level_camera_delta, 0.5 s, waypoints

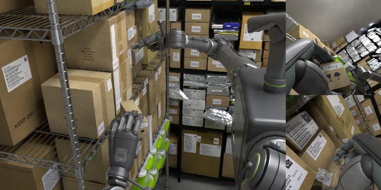R -33 439 1451, -89 38 27, 29 0 96, 47, tips 17 12 148, 18 101 149, 7 52 89, -12 48 79, -25 46 71. L -30 536 843, 27 1 96, -3 100 0, 62, tips 18 -14 148, 25 -94 149, 5 -95 149, -15 -94 145, -33 -91 130. Camera 1821, -2 44 90, 100 3 0

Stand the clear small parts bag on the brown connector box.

R470504511498496493472t500519500i500479500m500500501r500499500l501500500 L499500501500500500485t499482498i500509499m500506499r500502500l500500500
